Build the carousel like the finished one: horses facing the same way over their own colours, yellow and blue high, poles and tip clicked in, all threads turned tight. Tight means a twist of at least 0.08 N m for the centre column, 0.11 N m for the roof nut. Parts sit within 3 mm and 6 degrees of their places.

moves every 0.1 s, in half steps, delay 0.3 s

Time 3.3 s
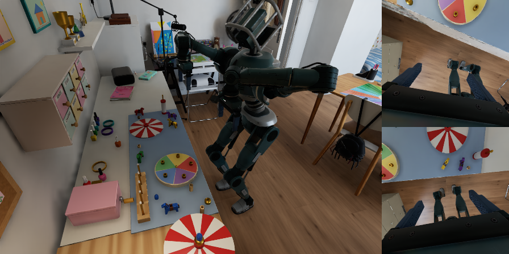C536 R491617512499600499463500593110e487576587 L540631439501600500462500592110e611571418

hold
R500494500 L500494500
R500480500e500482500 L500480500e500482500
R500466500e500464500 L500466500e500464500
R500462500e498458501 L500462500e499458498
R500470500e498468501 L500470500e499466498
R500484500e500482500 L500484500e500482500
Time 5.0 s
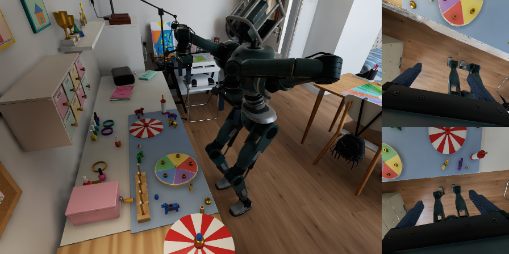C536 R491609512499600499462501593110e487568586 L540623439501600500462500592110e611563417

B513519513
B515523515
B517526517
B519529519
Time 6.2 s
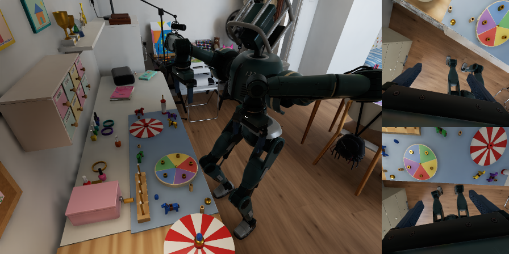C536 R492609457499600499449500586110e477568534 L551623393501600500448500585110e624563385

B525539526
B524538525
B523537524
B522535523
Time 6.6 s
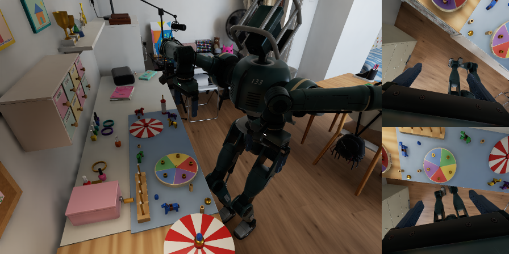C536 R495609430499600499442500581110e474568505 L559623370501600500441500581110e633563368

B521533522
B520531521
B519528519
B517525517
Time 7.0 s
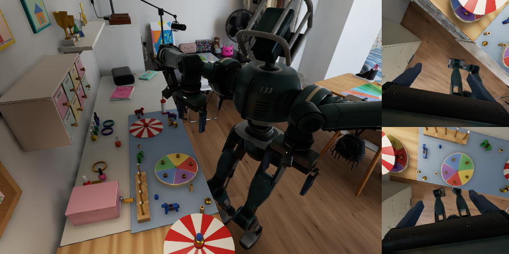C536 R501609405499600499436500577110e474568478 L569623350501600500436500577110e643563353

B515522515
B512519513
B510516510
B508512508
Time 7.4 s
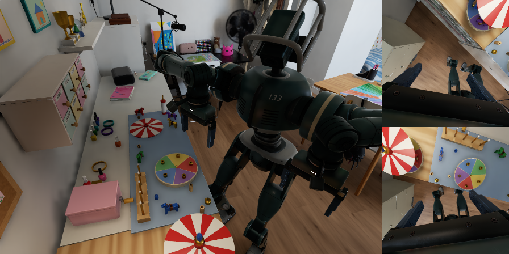C536 R506609386500600499432500573110e476568456 L577623335501600500431500573110e651563341

B505508505
B503504503
hold
hold
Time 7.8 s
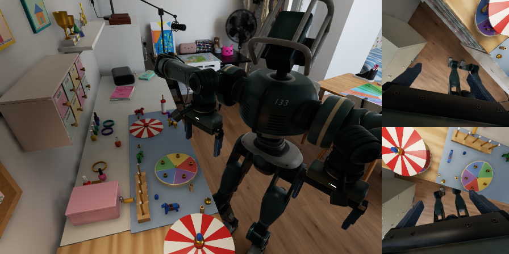C536 R509609376500600499430500571110e477568444 L582623327501600501429500571110e656563335

hold
hold
hold
R491498501500500500460
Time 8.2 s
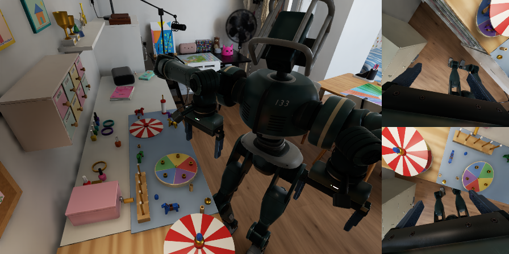C536 R509609375500600499430500571110e477568442 L582623326501600500429500571110e656563334

R478500502500502500460
R458520505500506500460
R440544507500510500460
R430562508500514500460
R428572509500520500460
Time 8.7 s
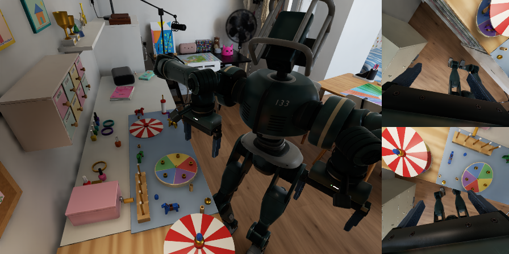C536 R507609375500600499430501571100e476568443 L582623326501600500429500571110e656563334

R428578509501524502460
R432580507501524502465
R436584507500524500500e484536519
R437586509500524500500e486536516
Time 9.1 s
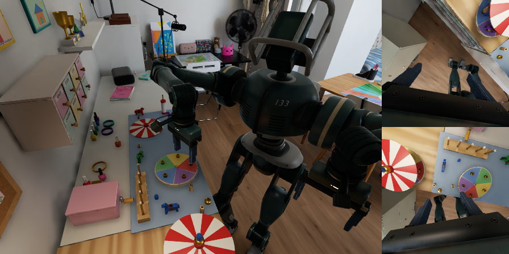C536 R493621377500600499438501579064e471576449 L582623326501600500429500571110e656563334

R441588508500524500500e489538512
R445590506500524500500
R452594506500524500500
R458594505500522500500
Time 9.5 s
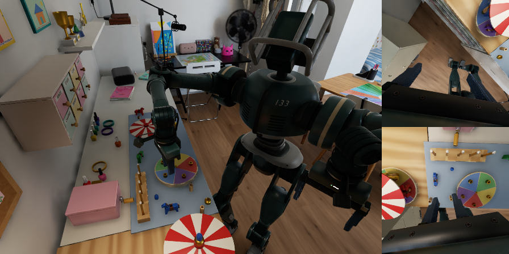C536 R480637378500600500452500588033e467584453 L582623326501600500429500571110e656563334

R470590505501516502500
R482582502501510502500
R491560501
R498536501
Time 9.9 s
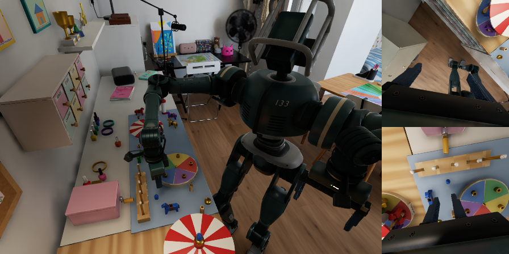C536 R468659379500600500470500595029e465594454 L582623326501600500429500571110e656563334

R500516500
hold
hold
hold
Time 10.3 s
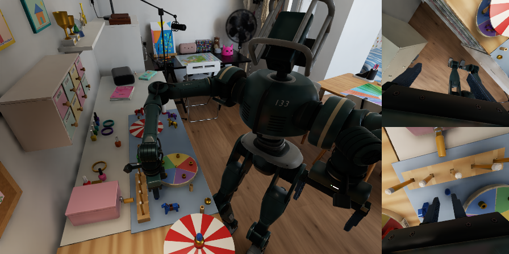C536 R465673380500600501474499597029e465600452 L582623326501600500429500571110e656563334

hold
R499504503
R497514507
R495526508497502499500
R495534508
R497530507500500500500
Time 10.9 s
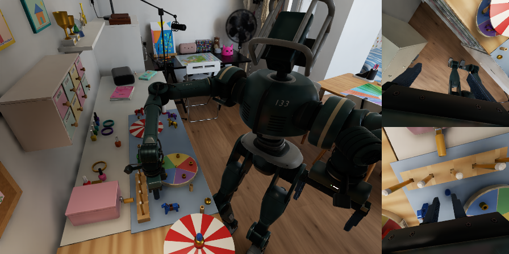C536 R465674379500600500474499597029e465601453 L582623326501600500429500571110e656563334

R499520503
R500512500
hold
R500500500
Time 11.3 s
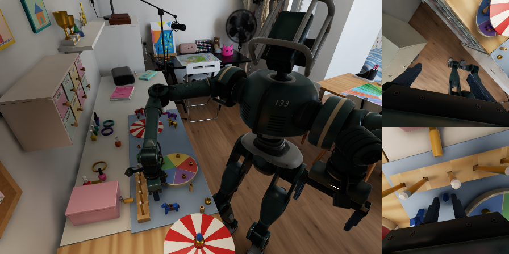C536 R464680381500600499475500597029e465604454 L582623327501600500429500571110e656563334

hold
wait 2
R500504500
R500508500500500500471
hold
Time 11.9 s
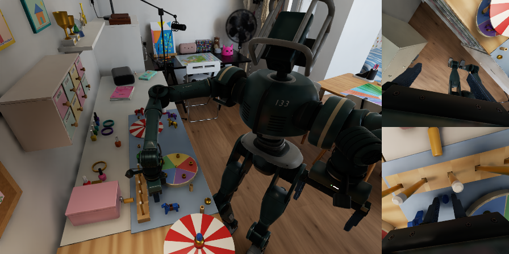C536 R464681381500600500475500597029e465605453 L582623326501600500429500571110e656563334

R500502500
hold
hold
hold
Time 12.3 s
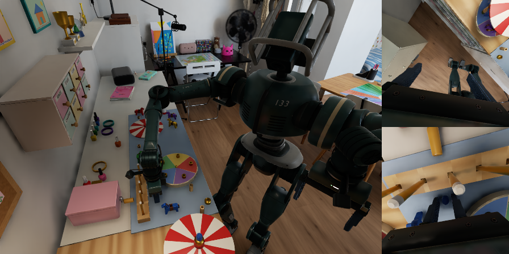C536 R464682381500600500475500597029e465605453 L582623326501600500429500571110e656563334

hold
hold
hold
hold
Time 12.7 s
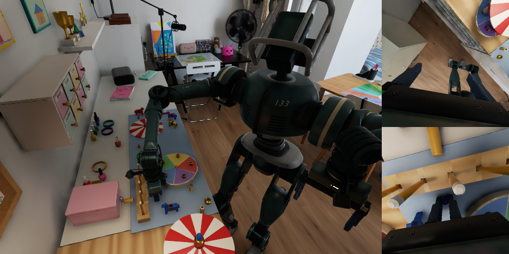C536 R464682381500600500475500597016e465605453 L582623326501600500429500571110e656563334

R502490499
R506478499
R524466497
R545460496e498472497
R568460495
R585462492
R594466491
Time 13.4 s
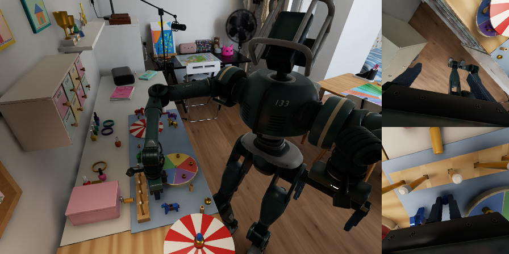C536 R466678381500600499475500597016e465603454 L582623326501600500429500571110e656563334

R595470490
R597474489
R598480491
R596486492
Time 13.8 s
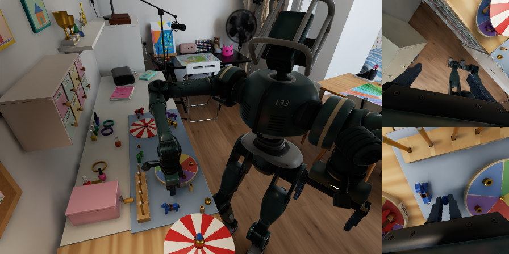C536 R483670380500600500475500597016e466598451 L582623326501600500429500571110e656562334

R589494492
R571506493e520494460
R551518494e514504470
R527524497e511510479
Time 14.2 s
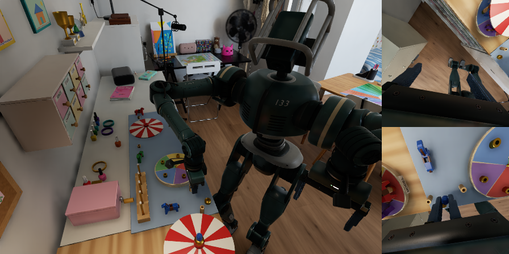C536 R502666378500600500475500597016e469595443 L582623326501600500429500571110e656563334

R509524499e505514490
R500514500
hold
hold
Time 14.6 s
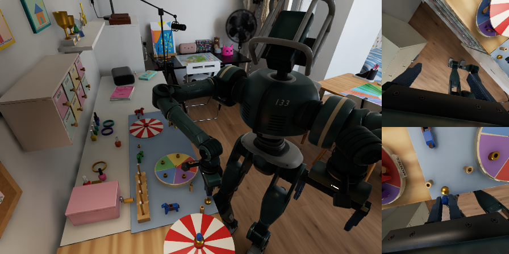C536 R516669377500600500475500597016e473596435 L582623326501600500429500571110e656562334

hold
hold
R499506498
R499514498
R499522498
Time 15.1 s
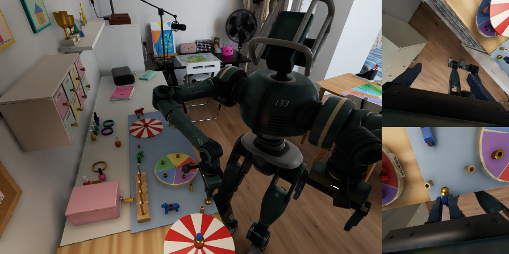C536 R516670377500600500475500597016e473597435 L582623326501600500429500571110e656563334

R500526500
R500526500
R500522500
R500516500
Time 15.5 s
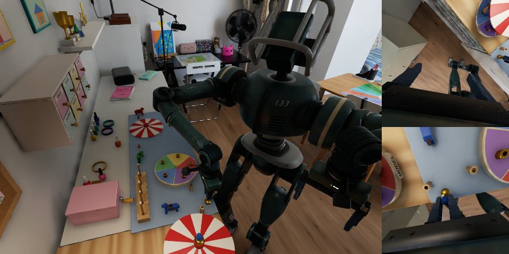C536 R516673377500600500475500597016e473599435 L582623326501600500429500571110e656563334

R498512501501500502510
R500508500500500500509
hold
R500500500500500500500
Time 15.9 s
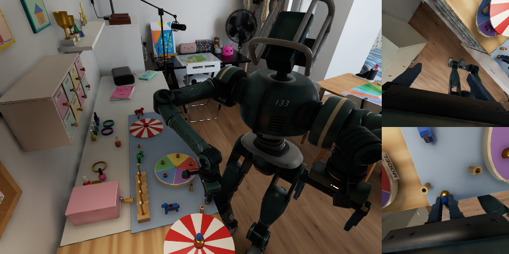C536 R516677377500600500475500597016e473601434 L582623327501600500429500571110e656563334

R500498500
R500486500
R500474500
R500478500
R499486498
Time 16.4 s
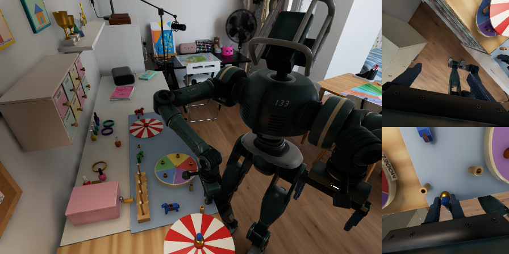C536 R516678377500600500475500597025e473601434 L582623327501600500429500571110e656563334

hold
hold
hold
R501500502500500500475
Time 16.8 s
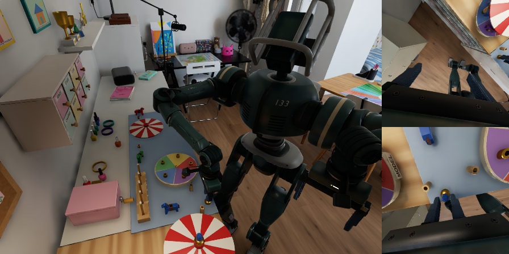C536 R516674377500600500475500597025e473599435 L582623326501600500429500571110e656563334

hold
R500500500
hold
hold
hold
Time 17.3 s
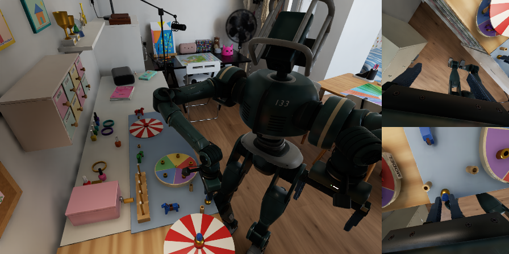C536 R516674377500600500475500597020e473599435 L582623326501600500429500571110e656563334

hold
hold
R499514503
R499520503
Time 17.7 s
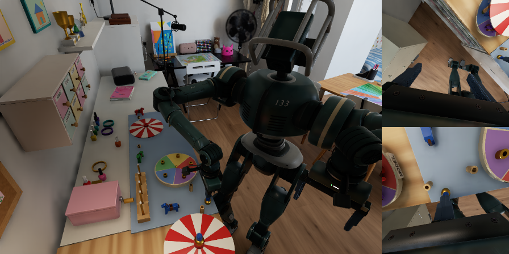C536 R516673376500600500475500597000e473599435 L582623327501600500429500571110e656563334

R499526503
R498534501
R498540501
R499546503
R499548503
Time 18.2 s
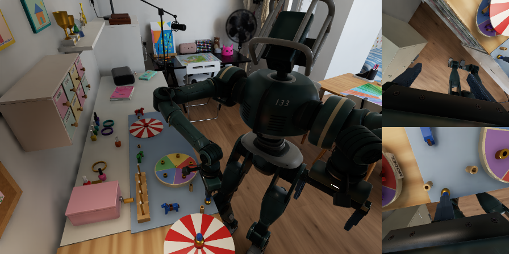C536 R516673376500600499475501597000e473599435 L582623327500600500429500571110e656563334

hold
R499548503503500498525
hold
R499546503
hold
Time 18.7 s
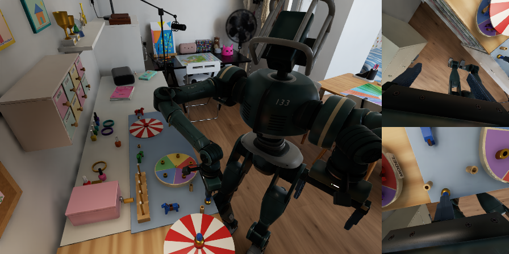C536 R516673376499600499475501597000e473599435 L583623327500600500429500571110e656563334

R497546514504500500482
hold
hold
hold
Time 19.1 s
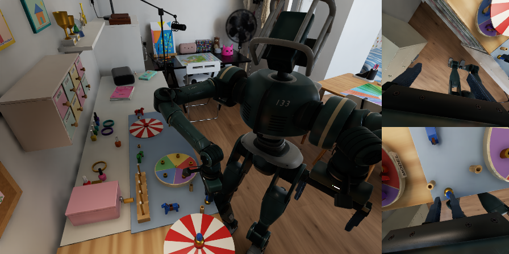C536 R517673374500600498475502597024e473599434 L583623326500600500429500571110e657563334

hold
hold
R498544504
R498538504
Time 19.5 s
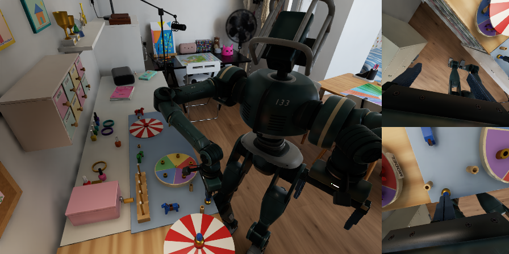C536 R516673376499600499475501597000e473599435 L582623327500600500429500571110e656563334

R499536503
R499536503
hold
hold
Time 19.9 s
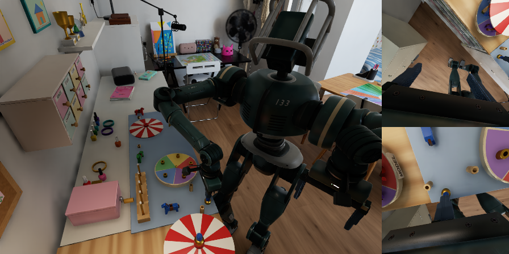C536 R516673376499600499475501597000e473599435 L582623327500600500429500571110e656563334

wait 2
R499524503
R499514503
R499506503
R498498501502500499527
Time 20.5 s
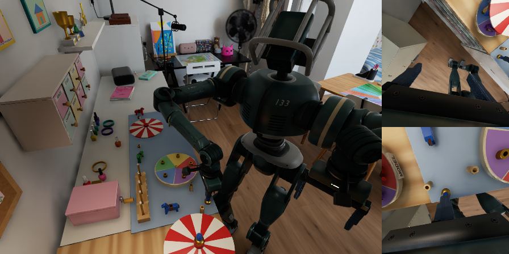C536 R516673376499600499475500597000e473599435 L582623327500600500429500571110e656563334

hold
R500498500
hold
hold
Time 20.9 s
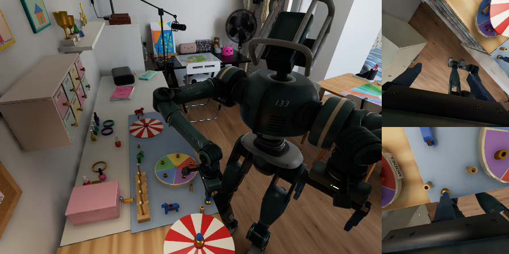C536 R516673377500600501475499597000e473599435 L582623326501600500429500571110e656563334

hold
R500504500
R500514500
R500526500
R500530500
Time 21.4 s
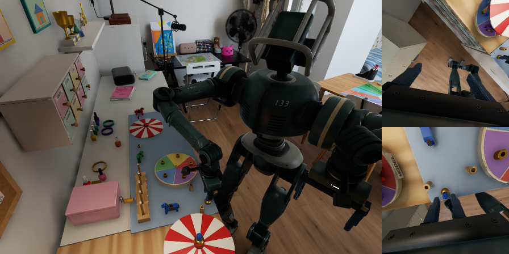C536 R516672377500600501475499597027e473599435 L582623326501600500429500571110e656563334

R500526500
R500516500
hold
hold
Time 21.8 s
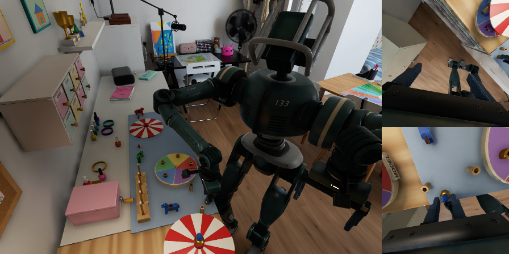C536 R516676377500600501475499597027e473601434 L582623326501600500429500571110e656563334

R500500500500500500473
hold
hold
hold
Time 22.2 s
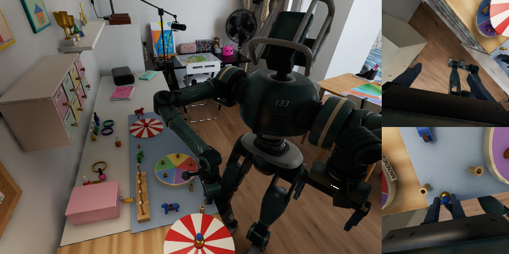C536 R516679377500600501475499597027e473602434 L582623326501600500429500571110e656563334

hold
R500496500
R500492500
hold
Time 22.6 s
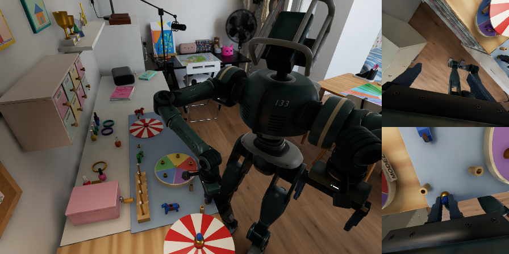C536 R516679377500600501475499597016e473602434 L582623326501600500429500571110e656563334

R500498500
hold
hold
hold
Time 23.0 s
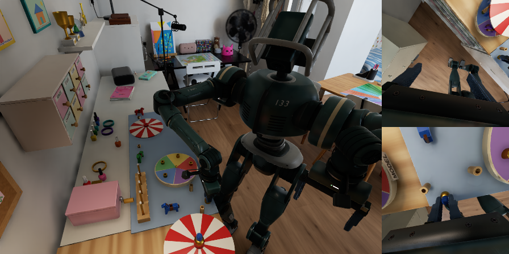C536 R516677377500600501475499597016e473602434 L582623326501600500429500571110e656563334

R500504500
R500508500
hold
R500502500500500500512
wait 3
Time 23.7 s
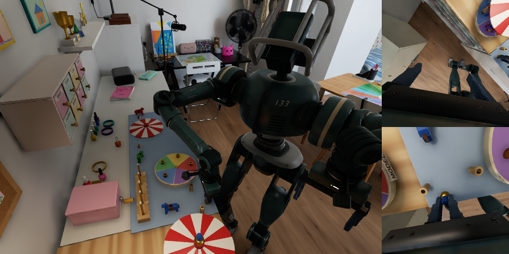C536 R516678377500600501475499597016e473602434 L582623326501600500429500571110e656563334

hold
R500490500
R500476500
R496462500500500500497
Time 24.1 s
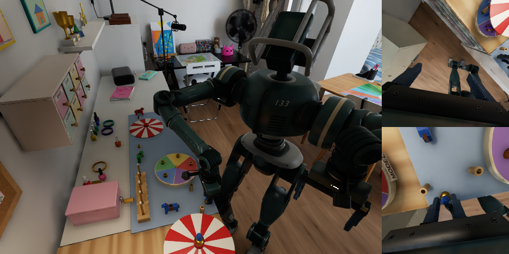C536 R516678377500600501475499597028e473602434 L582623326501600500429500571110e656563334

R486454504500500500497
R465454515e483468534
R440458525e476472553
R420464534e472476569
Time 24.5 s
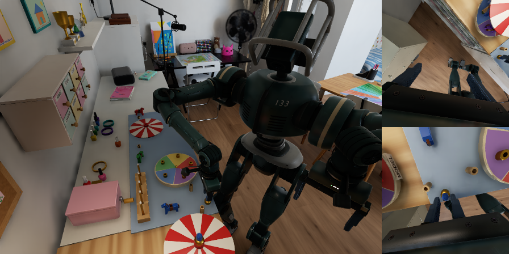C536 R516674377500600501475499597025e473600435 L582623326501600500429500571110e656563334

R410468537
R408470538500500500500
R407472537
R406476538
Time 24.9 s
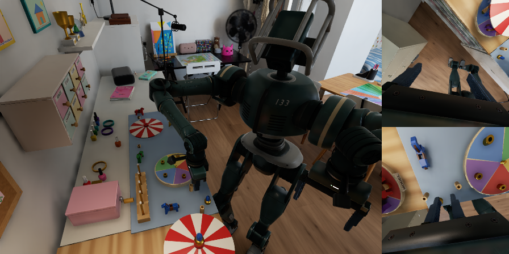C536 R501664383500600500475500597025e468594446 L582623327501600500429500571110e656562334

R404478539
R404480539
R404482539500500500500
R405486540e500496545
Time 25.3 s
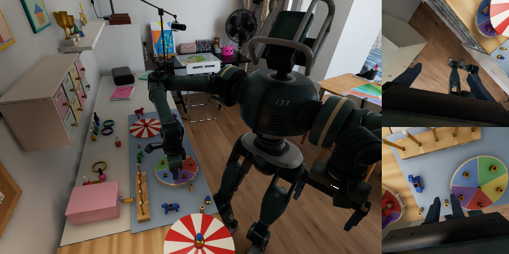C536 R481658391500600500475500597025e464592461 L582623326501600500429500571110e656562334

R405490540e501496535
R407494537
R415502534
R439516526
